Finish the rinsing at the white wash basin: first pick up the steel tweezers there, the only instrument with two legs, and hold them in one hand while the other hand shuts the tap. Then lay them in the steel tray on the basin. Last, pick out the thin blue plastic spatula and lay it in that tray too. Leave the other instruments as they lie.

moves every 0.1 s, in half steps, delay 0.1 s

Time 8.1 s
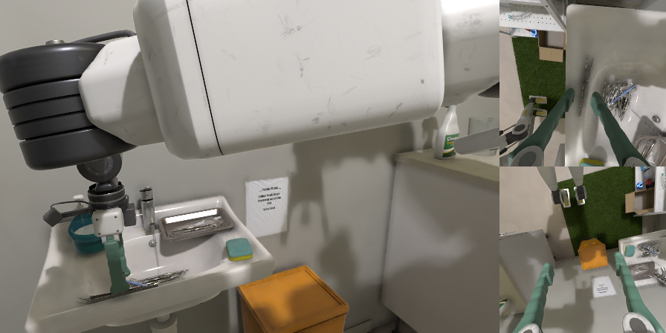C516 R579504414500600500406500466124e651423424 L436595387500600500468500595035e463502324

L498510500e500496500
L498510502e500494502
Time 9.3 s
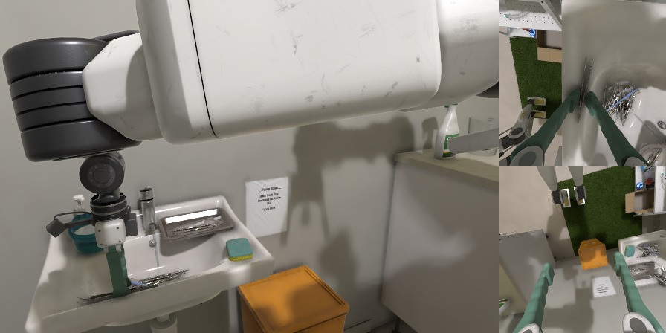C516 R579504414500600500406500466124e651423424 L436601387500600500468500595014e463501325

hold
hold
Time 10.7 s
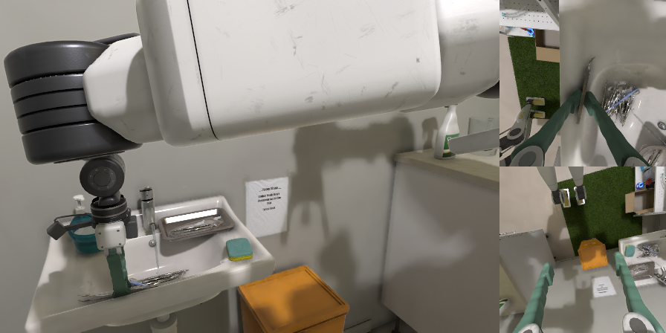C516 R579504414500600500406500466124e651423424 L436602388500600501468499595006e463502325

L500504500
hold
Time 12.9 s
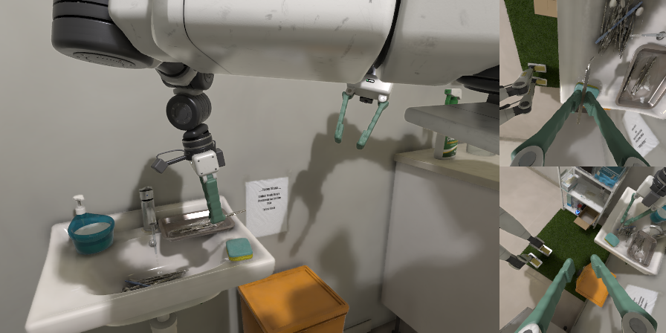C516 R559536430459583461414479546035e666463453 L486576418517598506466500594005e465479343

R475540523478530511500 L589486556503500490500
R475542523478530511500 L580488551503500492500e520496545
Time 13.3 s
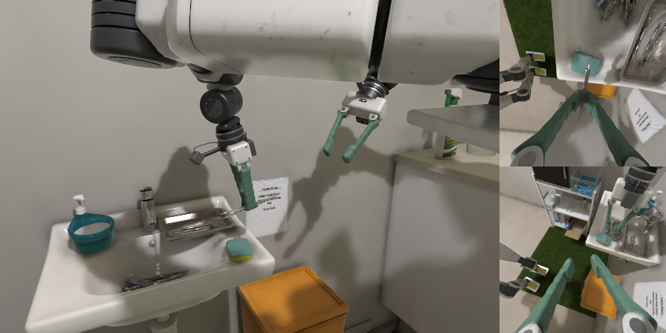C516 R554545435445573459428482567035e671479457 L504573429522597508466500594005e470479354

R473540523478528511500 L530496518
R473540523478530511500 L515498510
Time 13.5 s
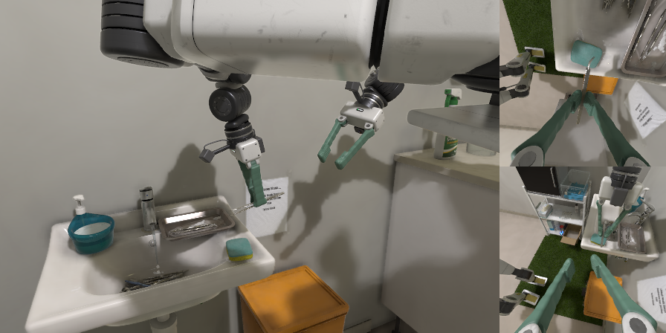C516 R551549437438567460436485575035e673487458 L509572432524597509465500594005e471479357

R473540523479530509500
R471538520479528509500
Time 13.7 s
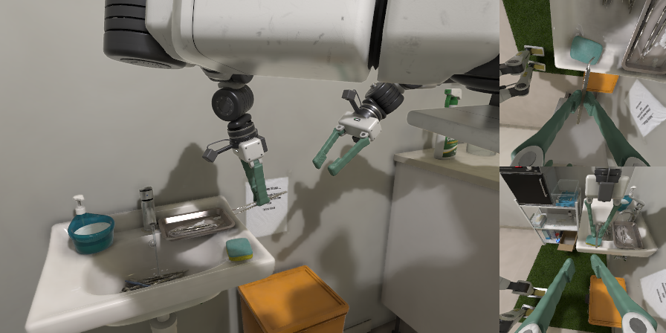C516 R548554440431561462445489583035e676495458 L510572433524597509465500594005e472479358

R470536516480528512500
R468532512485526510500
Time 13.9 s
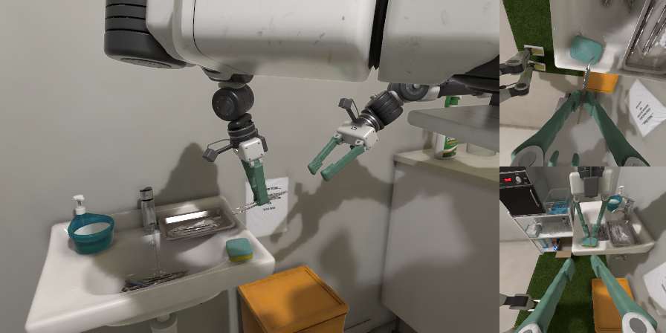C516 R545558442425556465454495589035e677503457 L510572433524597509465500594005e472479358

R467528506487520506500
R456526496491510505500
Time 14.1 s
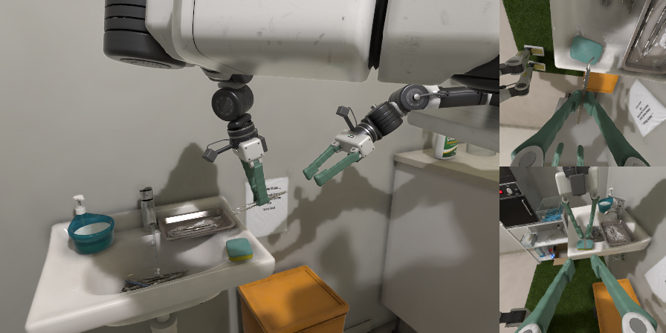C516 R541561443420552469462498593035e678510456 L510572433524597509465500594005e472479358

R445526489498504502500
R438522482
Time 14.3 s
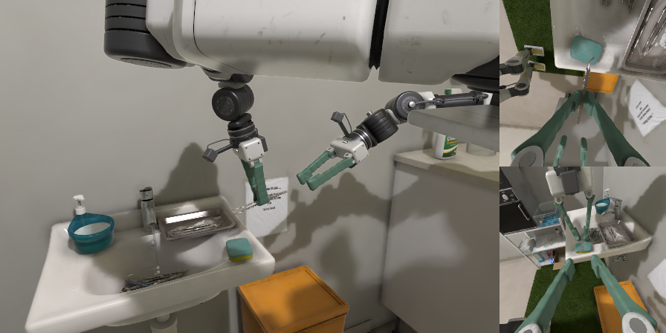C516 R536564442419550469465501594035e675513454 L510572433524597509465500594005e472479358

R438520478
R442518478
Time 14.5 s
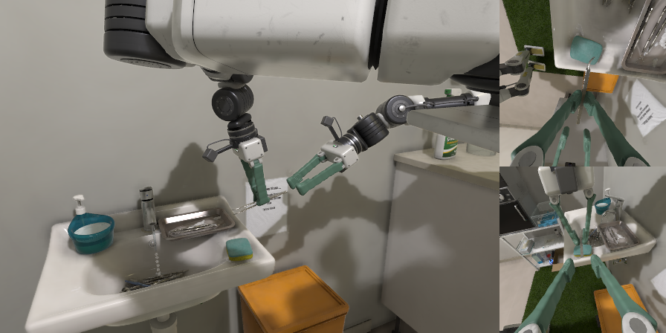C516 R529566440419550469465501594035e668514452 L510572433524597509465500594005e472479358

R446516479
R456512482
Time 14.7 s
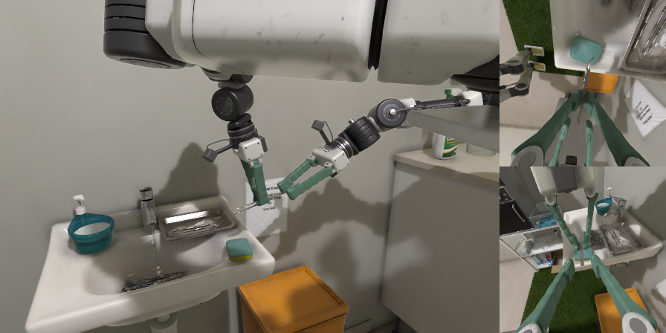C516 R523568438419550469465500594035e661515450 L510572433524597509465500594005e472479358

R467508488
R484504496
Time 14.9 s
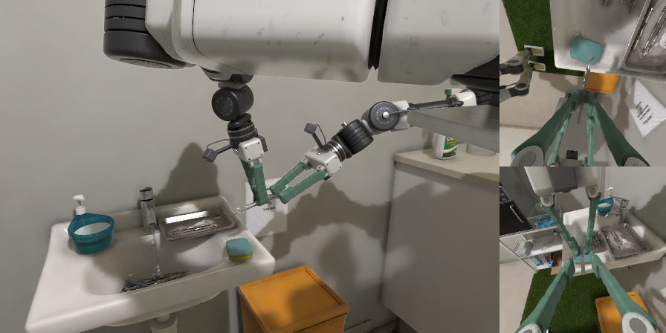C516 R518570436419550470465500594035e656516447 L510572433524597509465500594005e472479358

R496502499
hold
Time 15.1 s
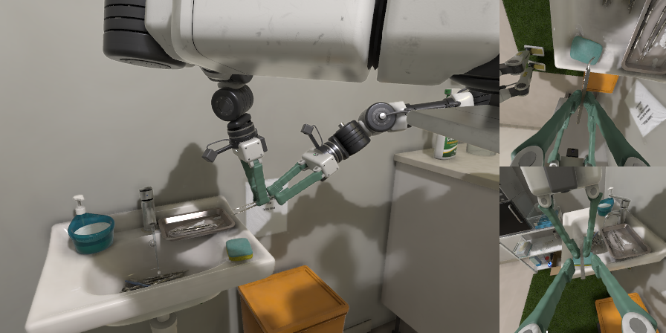C516 R517570436419550470465500594035e654516446 L510572433524597509465500594005e472479358

hold
R500500500500500500465
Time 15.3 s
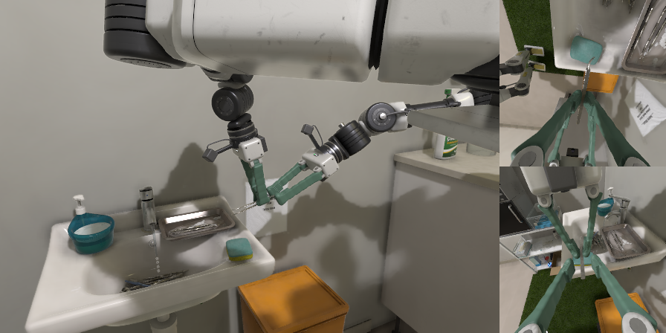C516 R517570436419550470465500594035e654516446 L510572433524597509465500594005e472479358

hold
hold
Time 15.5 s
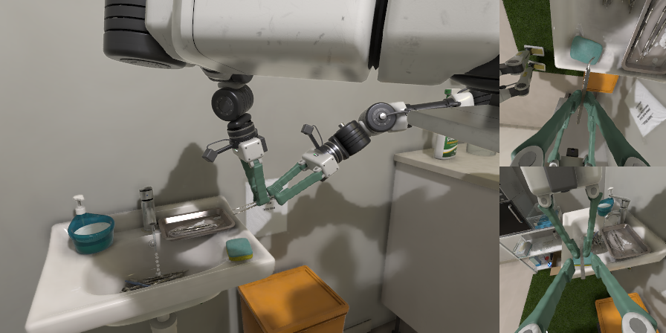C516 R517570436419550470465500594032e654516446 L510572433524597509465500594005e472479358

hold
hold
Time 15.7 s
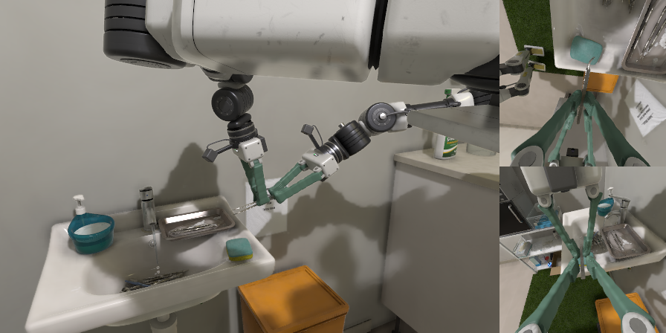C516 R517570436419550470465500594007e654516446 L510572433524597509465500594005e472479358

hold
hold
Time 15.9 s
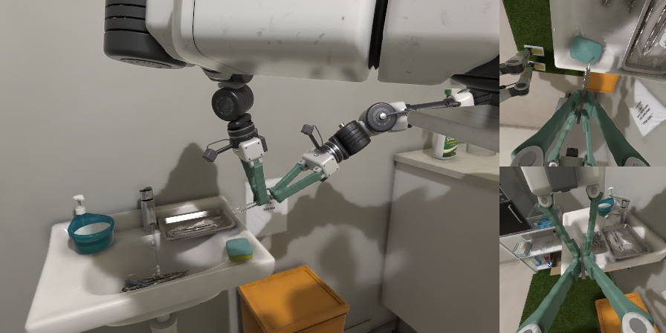C516 R517570436419550470465500594005e654516446 L510572433524597509465500594005e472479358

hold
hold
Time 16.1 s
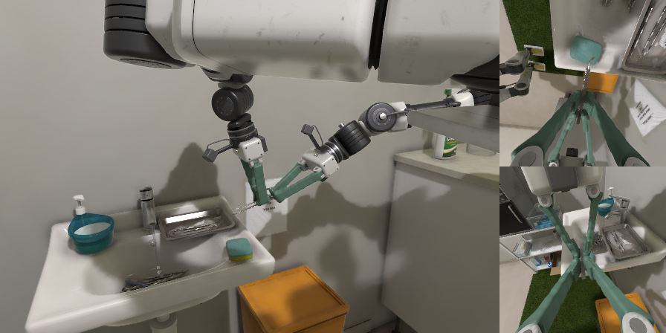C516 R517570436419550470465500594005e654516446 L510572433524597509465500594005e472479358

hold
L500500500500500500519
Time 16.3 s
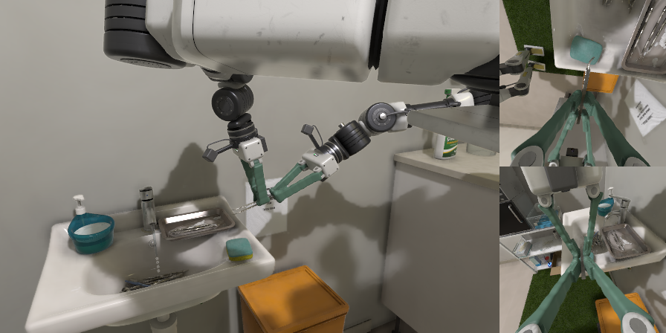C516 R517570436419550470465500594005e654516446 L510572433524597509465500594005e472479358

hold
hold
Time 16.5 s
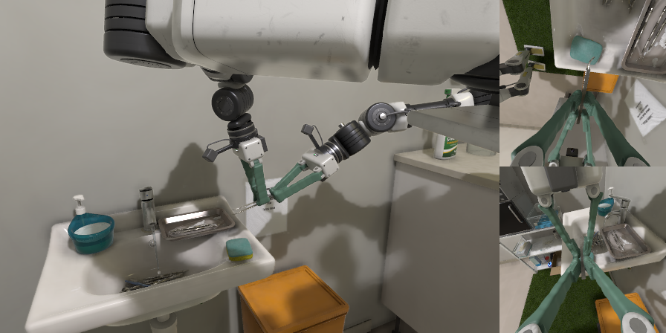C516 R517570436419550470465500594005e654516446 L510572433524597509465500594005e472479358

hold
hold
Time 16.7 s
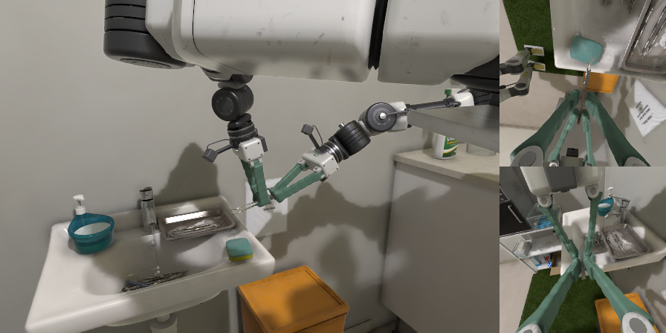C516 R517570436419550470465500594005e654516446 L510572433524597509465500594021e472479358

hold
L496490497
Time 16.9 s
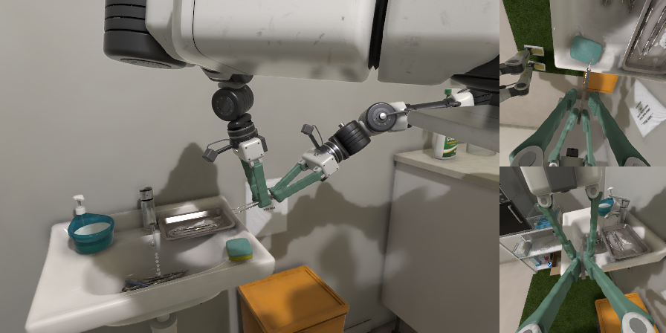C516 R517570436419550470465500594005e654516446 L510572433524597509465500594025e472479358

L492472497
L476452501502500502475
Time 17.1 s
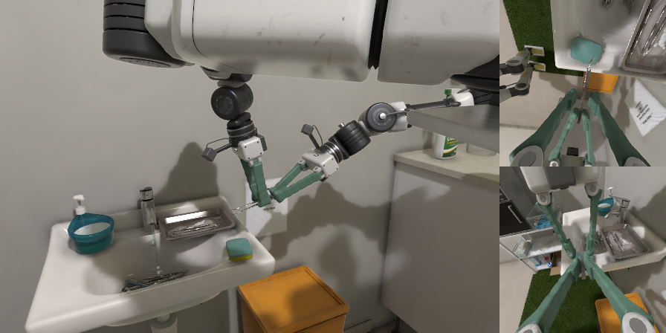C516 R517570436419550470465500594005e654516446 L509571433524597509465500594025e472479358

L451442506503500506500e500456486
L428444513505498509500e502444486
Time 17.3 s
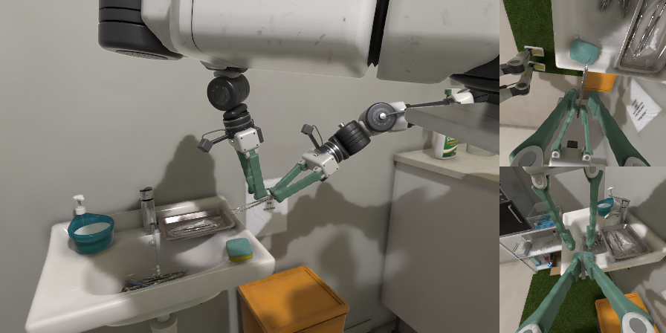C516 R517570436419550470465500594005e654516446 L506565433523597510465498594025e471476356

L411454521506496513500e500454488
L400464525508496515500
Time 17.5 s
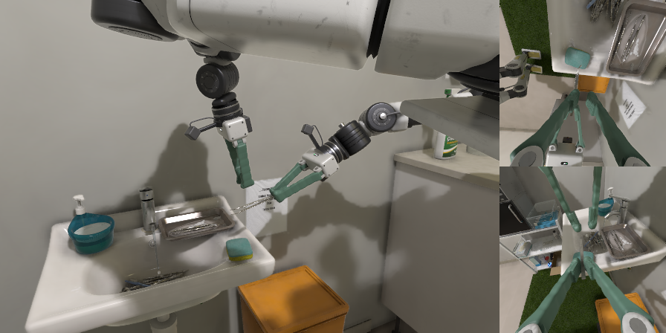C516 R517570436419550470465500594005e654516446 L497559435519597513464495593009e471470355

L396472527508496515500
L396478527510496515500
